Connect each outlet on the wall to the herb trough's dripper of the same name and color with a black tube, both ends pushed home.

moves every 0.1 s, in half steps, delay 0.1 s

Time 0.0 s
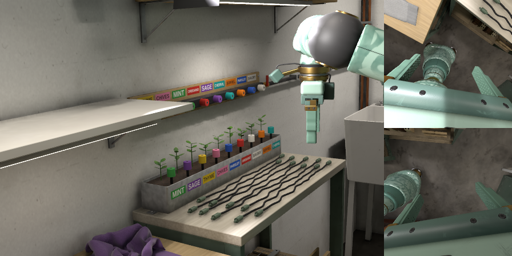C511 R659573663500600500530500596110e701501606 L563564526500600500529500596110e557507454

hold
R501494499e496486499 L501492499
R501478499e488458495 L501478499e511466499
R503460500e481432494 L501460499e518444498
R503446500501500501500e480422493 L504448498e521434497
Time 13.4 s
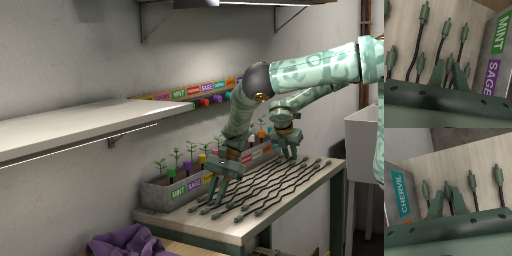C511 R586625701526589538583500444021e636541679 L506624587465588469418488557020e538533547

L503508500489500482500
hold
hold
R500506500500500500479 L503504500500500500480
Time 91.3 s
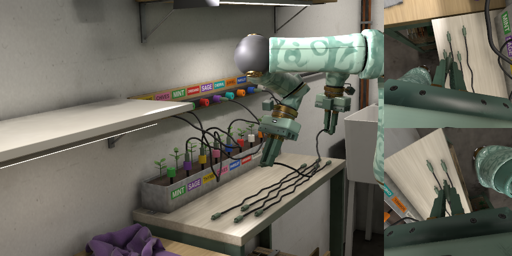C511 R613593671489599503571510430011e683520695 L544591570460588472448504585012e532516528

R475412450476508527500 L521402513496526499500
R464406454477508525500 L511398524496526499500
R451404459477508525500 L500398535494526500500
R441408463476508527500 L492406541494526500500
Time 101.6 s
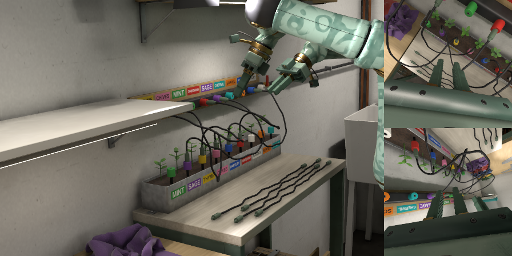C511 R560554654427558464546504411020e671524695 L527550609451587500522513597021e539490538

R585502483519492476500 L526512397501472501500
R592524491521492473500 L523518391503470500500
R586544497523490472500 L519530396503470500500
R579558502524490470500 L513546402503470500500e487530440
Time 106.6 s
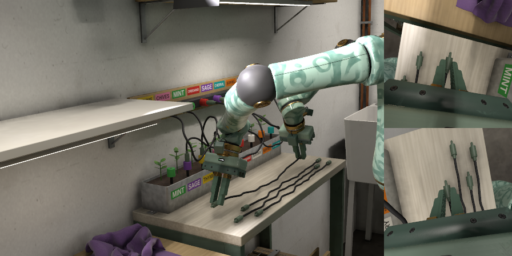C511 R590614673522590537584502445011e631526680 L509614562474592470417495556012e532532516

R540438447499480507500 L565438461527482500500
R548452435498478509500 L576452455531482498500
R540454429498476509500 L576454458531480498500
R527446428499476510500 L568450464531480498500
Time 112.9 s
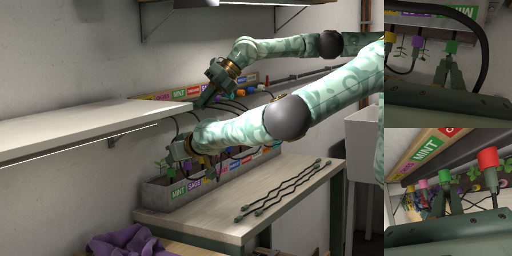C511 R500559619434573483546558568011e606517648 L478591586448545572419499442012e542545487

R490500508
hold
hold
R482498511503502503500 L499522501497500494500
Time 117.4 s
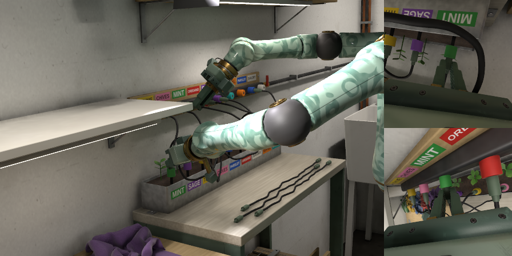C511 R498560620433573484546557568011e605517646 L478594586448546572419501442012e543547487

R508494497500500500516 L500500500499500501516
hold
hold
hold
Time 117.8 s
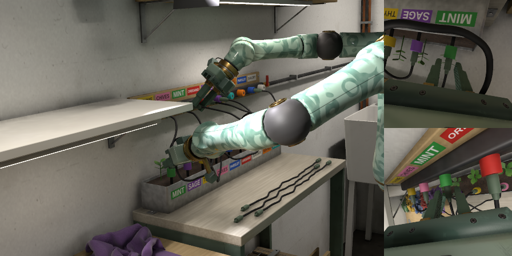C511 R498559620433573484546557568027e606517647 L478594586448546572419500442028e543547488

hold
R501500499 L500500500
hold
hold
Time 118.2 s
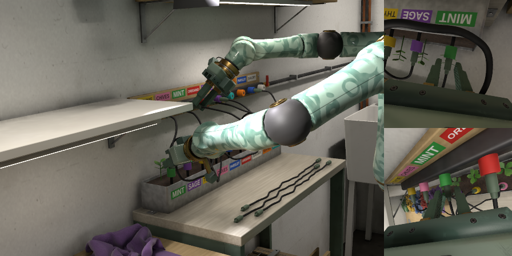C511 R499559620433573484546557568027e606517647 L478594586448546572419500442028e543547488

hold
hold
hold
R530476506499504499494 L526472477500500500494
R560456511500508497493 L549444455499502501493
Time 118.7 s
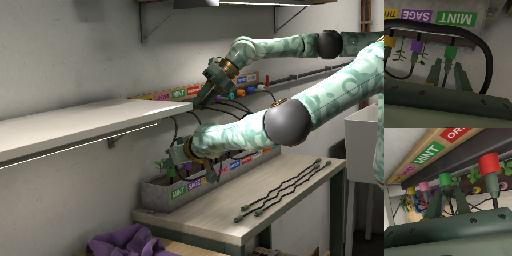C511 R499559620433573484546557568027e606517647 L478594586448546572419500442028e543547488

R578458512503514494500 L561420456496504502500
R578474506502518491500 L564410474494504500500
R574488505501522490500 L560406484493504499500
R573492506499524489500 L559406488491506498500
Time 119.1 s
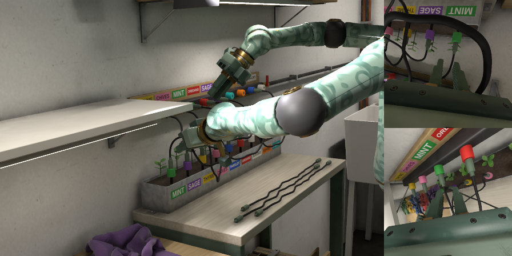C511 R512552621435575490554555564020e613507659 L489579578449548572418498443021e547539475

R577494507501524487500 L560406490490508499500
R580494507502524489500e527466521 L563412490489508501500
R583498513502524489500e528470523 L562426491486508501500
R585500520502526489500e531468522 L560438490484510499500
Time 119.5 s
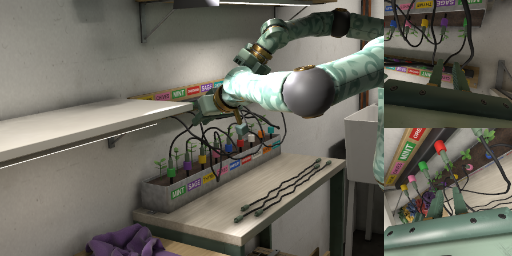C511 R527550622440580501568550554020e619500665 L500561576452552570416494446021e549529469

R589500527502526489500e537470528 L560454490482512500500
R594504531502526489500e540470528 L560468487479514500500
R598504537501526487500e547470532 L560482487474514498500
R600506544501526487500e550474531 L557496487472516499500
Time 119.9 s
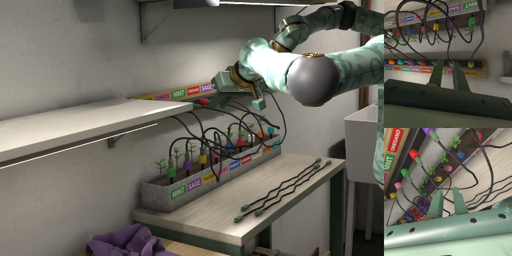C511 R545551627447584512580544541020e626493670 L513551574457561567412488454021e550524467

R602510549504526487500e554480535 L556510489469518499500
R602514551504524487500 L555522487469518499500
R602522554502524489500 L553532486467518500500
R599530554501526487500 L547538486466520499500
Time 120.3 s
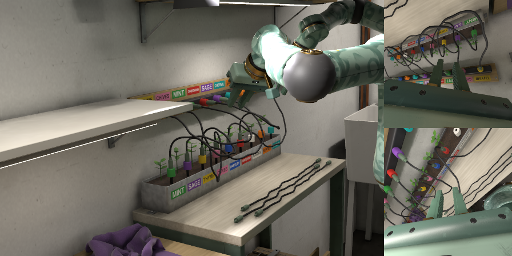C511 R566553637457588522589537527020e637489677 L524552571465574557407480468021e548523469

R593540555501526487500 L545548489466520499500
R586546554504526487500 L539552489466518499500
R585556555504526487500 L536560490466518499500
R581560554502524489500 L532564491466518499500
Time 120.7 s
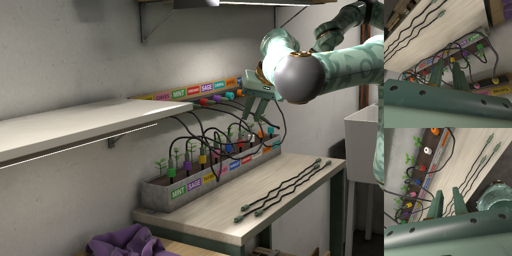C511 R585560648469590530595529511020e648491684 L533562569472586542404475487021e545524474

R576568553502524489500 L531568493467520500500
R572572552502526489500 L528570493467520500500e477512547
R568576550502526489500 L525574493467518500500
R565580550502524489500 L521576495466518499500
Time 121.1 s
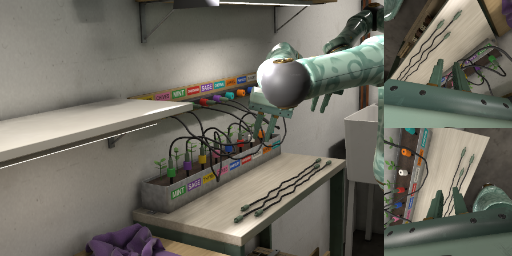C511 R601574659482592536597522494020e657497689 L540576567476594524404474506021e540527483

R559580551502524489500 L518576498467518497500
R552578550502524489500 L514574499469518499500
R545576549502524489500 L508572500467518500500
R536572546502524489500 L502568504467518500500
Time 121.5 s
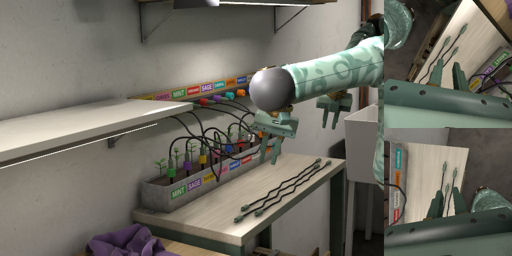C511 R613591670496592539596514477020e662507693 L543592566479598504405479525021e536532495

R525566547502524489500 L492564509467518500500
R509562546502524489500 L482560514467520500500e489500581
R487556545502524491500 L467554522467520500500e490492588
R468550541502524491500 L453546531469518499500e495486592
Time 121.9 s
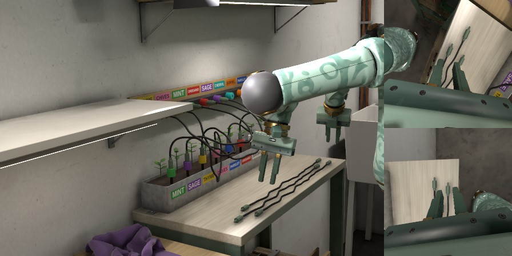C511 R618606680511591539592506461020e661515694 L542606568478596484410487541021e533535510

R455542541504524490500 L444542535469518499500e502490596
R451536537502522491500 L442534534470518500500
R467522522501514496500 L463522520482512500500
hold
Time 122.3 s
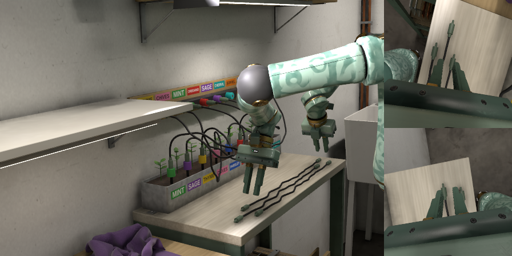C511 R610615688524589538584501445020e650522690 L531615574475590465416498555021e533533530

hold
hold
R500500500500500500500
L499500501
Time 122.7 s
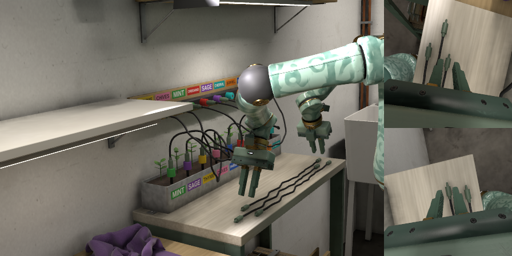C511 R608616689525589538583500444020e648523690 L529616575474589463418500557021e534533533

R500508500 L499508501
R500522500 L499522499
R499532501 L499532499
R499532501 L497534500
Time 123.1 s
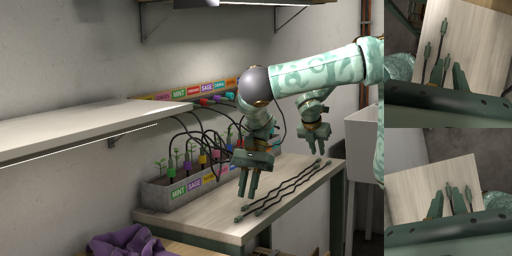C511 R608619689526589537582500443020e648524689 L529618575474589463418500557021e534535533

R500528500 L500528500
R500522500 L501522499
R501514499 L503514500
hold
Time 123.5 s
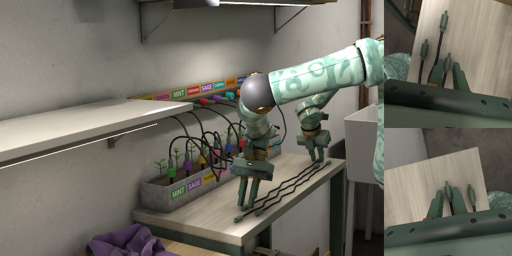C511 R608625689526589537582500443020e646529688 L528625575474589463418500557021e535539534

L500502500
hold
R500504500500500500479 L500502500500500500479
hold
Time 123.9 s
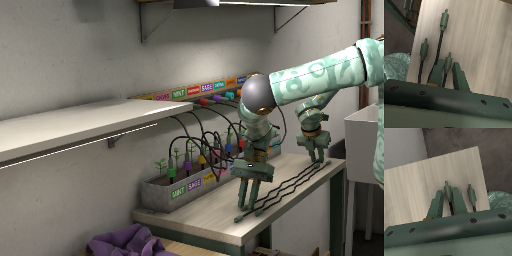C511 R608625689526589537582500443016e646529688 L528625575474589463418500557021e535539534

hold
hold
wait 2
R500458500496504507500 L500456500504506501500
R501416496491506513500 L503412500506512503500
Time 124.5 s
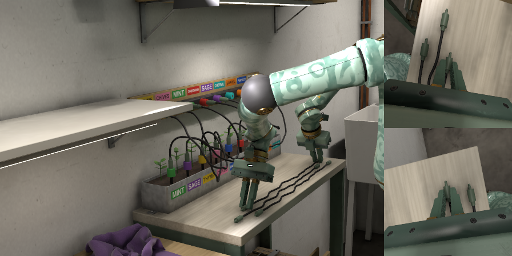C511 R608625689526589538582500443011e646529688 L529625575474589463418500557012e536539534

R513402482487508518500 L520398496507516501500
R528414469484508521500 L542412492507518501500
R542434457483510522500 L563430490509520502500
R548446449481510524500 L579442490510522504500
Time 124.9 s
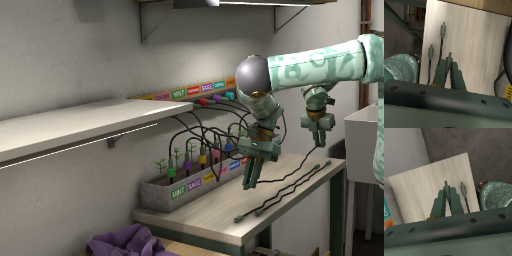C511 R610610687518593531580504440011e659518693 L531610575470591470423496564012e532527528

R541446451480510525500 L578442503511524502500
R526438459480512525500 L567434518510524501500e501472511
R511432470480512525500 L556426534510524501500
R500428476480510525500 L548420546511524502500
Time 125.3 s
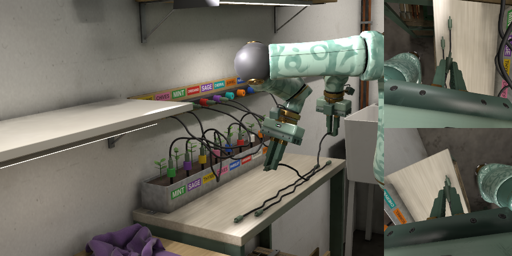C511 R618598678503598518574510434011e680515696 L546597575464592482435489575012e532520527

R491424481480510525500 L541414553511524502500
R485420484482512526500 L537412558511524502500
R481420488482512526500 L532414564513524501500
R475420491480510528500 L526416569513524501500
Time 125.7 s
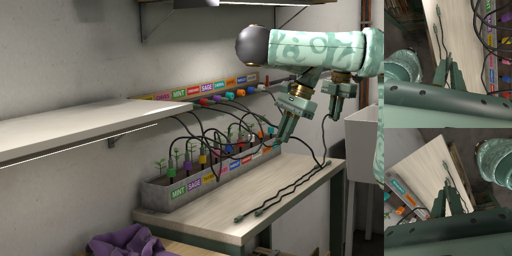C511 R617580673483599503565514425011e694514694 L556578586461592498450481585012e533510534

R470426494479510527500 L521424575511524502500
R466430499480510525500 L516432581513524504500
R460436502482510526500 L509442586514524502500
R456442504482510526500 L505452588513522501500e511490529
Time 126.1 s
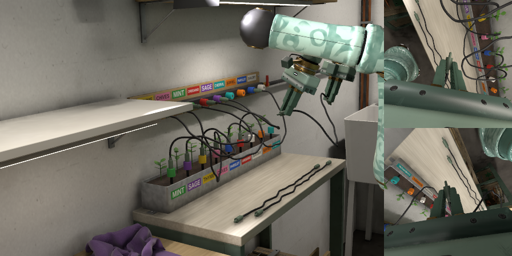C511 R611565672465593492556514419011e701513692 L561561602460591512466473590012e537501541

R451446507482512526500 L498462595514524502500e513502536
R448452510482512526500 L494472599514524502500e513510539
R443458513480512528500 L487480607514524502500
R441466514482510526500 L483490609514524502500
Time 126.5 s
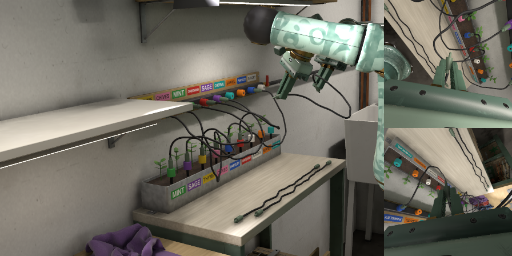C511 R602554673450585485548513413011e702513692 L561554619462589525480466592012e540500548

R439474517482510526500 L479498610514524502500
R437482519483510525500 L477504606514524502500
R440494521486510522500 L477508597514524502500
R444506520487508521500 L478510588513524504500
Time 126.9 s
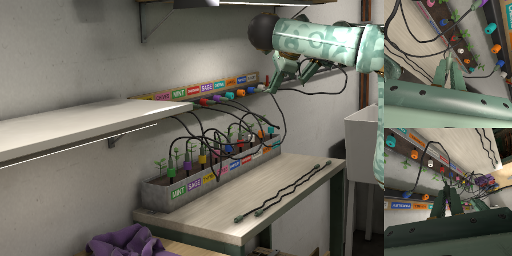C511 R590548677434572478540509409011e698514693 L557552642467586539496458591012e543504557

R449520521488508519500 L477512576513524504500
R452532521490508518500 L479514568514524502500
R454546521492506515500e471518506 L480518558514524502500
R457558521492504512500 L480520549514524502500
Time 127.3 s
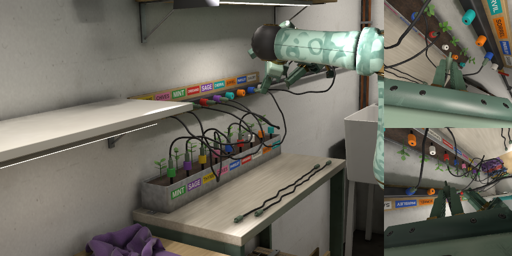C511 R577551682422558476532505405011e693517694 L553554661474581552514449585012e546511563

R461572522493504510500 L479522541514524502500
R463582523495504509500 L482524535514524502500
R464586522496504507500 L483526528514524502500
R464588522497502506500 L483524525513522504500
